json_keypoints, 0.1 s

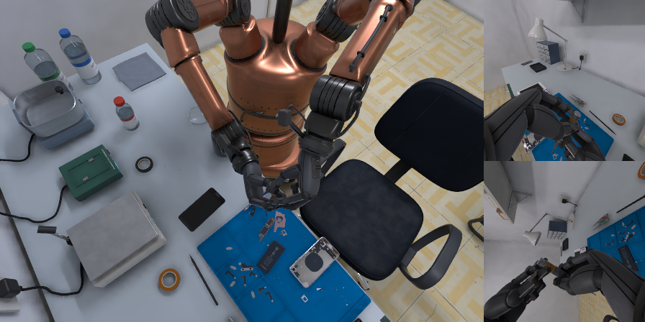R 664 29 251, 36 79 49, 85 -6 -53, 0, tips 13 35 104, 20 47 105, 6 44 105, -9 34 53. L 674 16 279, 25 -62 -74, -88 -47 10, 8, tips 13 -24 105, 21 -45 106, 5 -45 104, -9 -36 49. Camera 874 -42 793, -47 -3 -88, -13 99 3
{"right": {"points": [620.1, -65.8, 192.0, 655.4, 29.5, 256.7, 672.3, 28.3, 246.0], "thumb": [12.7, 34.8, 104.1], "index": [20.3, 47.3, 105.5], "middle": [5.6, 43.9, 105.0], "ring": [-8.5, 33.9, 52.9]}, "left": {"points": [643.8, 90.7, 367.8, 662.0, 9.5, 280.2, 686.3, 22.5, 277.6], "thumb": [13.2, -24.4, 104.7], "index": [21.3, -44.6, 105.7], "middle": [4.8, -44.9, 104.4], "ring": [-8.8, -35.6, 48.6]}}

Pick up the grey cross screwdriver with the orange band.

{"right": {"points": [620.0, -66.0, 192.1, 653.1, 29.4, 258.1, 674.4, 27.9, 244.7], "thumb": [12.7, 30.7, 104.1], "index": [20.2, 51.3, 105.5], "middle": [5.6, 49.0, 105.0], "ring": [-8.5, 33.9, 54.3]}, "left": {"points": [643.9, 90.8, 367.8, 665.4, 11.6, 279.8, 683.0, 20.9, 277.9], "thumb": [14.3, -34.5, 101.9], "index": [19.1, -38.0, 103.1], "middle": [4.7, -43.2, 103.6], "ring": [-8.7, -34.9, 49.2]}}
